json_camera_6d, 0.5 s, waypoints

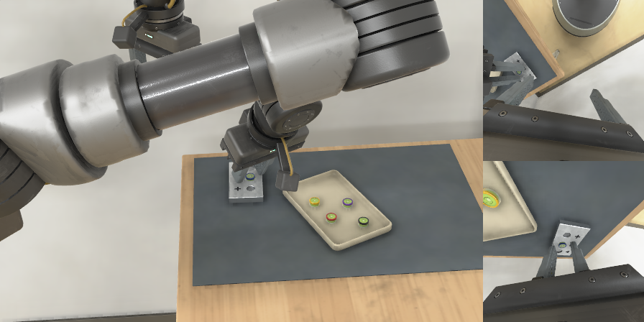R 12 13 1129, -21 46 86, -87 32 -38, 28. L -108 -99 1127, 4 81 58, -74 -37 57, 110. Camera 693, -4 -81 -58
{"right": {"position": [0.012, 0.013, 1.129], "rotation": [0.450, 0.830, -0.330, -0.868, 0.319, -0.381], "gripper": 0.028}, "left": {"position": [-0.108, -0.099, 1.127], "rotation": [-0.675, 0.450, -0.585, -0.737, -0.371, 0.565], "gripper": 0.110}}

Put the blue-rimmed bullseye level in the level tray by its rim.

{"right": {"position": [0.012, 0.014, 1.129], "rotation": [0.450, 0.830, -0.329, -0.867, 0.319, -0.382], "gripper": 0.010}, "left": {"position": [-0.108, -0.099, 1.128], "rotation": [-0.675, 0.450, -0.585, -0.737, -0.371, 0.565], "gripper": 0.110}}
